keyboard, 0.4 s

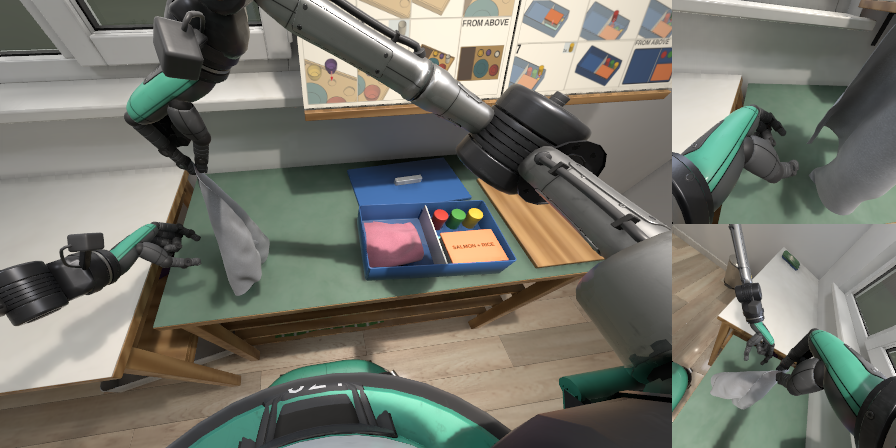R -199 228 266, -3 100 0, -100 -3 -5, 0, tips 13 39 124, 17 48 125, 6 45 63, -10 43 56, -22 42 51. L -294 444 256, 62 75 22, 33 0 -94, 28, tips 15 -17 124, 15 -77 125, 6 -44 74, -10 -40 66, -22 -39 59. Base. Head -8 49. Camera 568, 1 81 59, 100 -1 0

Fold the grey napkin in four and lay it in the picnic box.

L> d10 f8 w2 i1 q3 l3
